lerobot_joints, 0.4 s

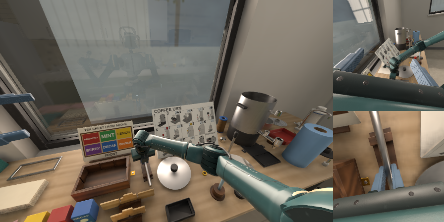R joints 57 7 -71 68 -133 83 51, 532 -4 31, 18 1 -98, 10 -100 0, 15. L joints 31 36 22 111 -68 88 -50, 421 252 449, 33 -94 -7, -89 -28 -37, 110. Torso joints 407. Base. Camera 117 -23 590, 84 -22 -50, -25 -97 0
{"right_j1.pos": 57.2, "right_j2.pos": 6.7, "right_j3.pos": -71.4, "right_j4.pos": 68.1, "right_j5.pos": -133.3, "right_j6.pos": 83.3, "right_j7.pos": 50.8, "right_grip.pos": 14, "left_j1.pos": 31.2, "left_j2.pos": 35.7, "left_j3.pos": 21.5, "left_j4.pos": 111.4, "left_j5.pos": -68.0, "left_j6.pos": 87.8, "left_j7.pos": -50.4, "left_grip.pos": 100, "t1.pos": 407.2, "forward.pos": 0.0, "left.pos": 0.0, "turn_left.pos": 0.0}

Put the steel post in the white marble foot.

{"right_j1.pos": 60.2, "right_j2.pos": 9.9, "right_j3.pos": -69.4, "right_j4.pos": 77.7, "right_j5.pos": -130.4, "right_j6.pos": 90.9, "right_j7.pos": 54.2, "right_grip.pos": 0, "left_j1.pos": 31.2, "left_j2.pos": 35.7, "left_j3.pos": 21.5, "left_j4.pos": 111.5, "left_j5.pos": -68.0, "left_j6.pos": 87.8, "left_j7.pos": -50.4, "left_grip.pos": 100, "t1.pos": 407.2, "forward.pos": 0.0, "left.pos": 0.0, "turn_left.pos": 0.0}
